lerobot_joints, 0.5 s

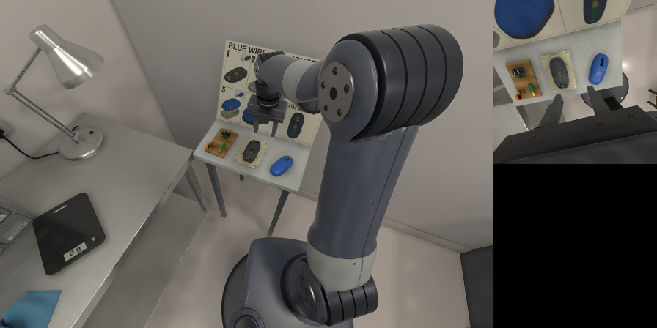R joints -24 31 82 0 67 32, 479 189 1018, 0 -1 -100, -13 -99 1, 49. Torso joints 521. Base. Camera 10 167 1533, 53 10 -84, 18 -98 0
{"j1.pos": -24.3, "j2.pos": 31.2, "j3.pos": 82.1, "j4.pos": -0.3, "j5.pos": 67.0, "j6.pos": 31.8, "grip.pos": 44, "t1.pos": 520.9, "forward.pos": 0.0, "left.pos": 0.0, "turn_left.pos": 0.0}

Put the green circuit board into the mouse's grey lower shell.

{"j1.pos": -31.3, "j2.pos": 47.7, "j3.pos": 64.6, "j4.pos": -0.2, "j5.pos": 67.8, "j6.pos": 42.9, "grip.pos": 44, "t1.pos": 520.8, "forward.pos": 0.0, "left.pos": 0.0, "turn_left.pos": 0.0}
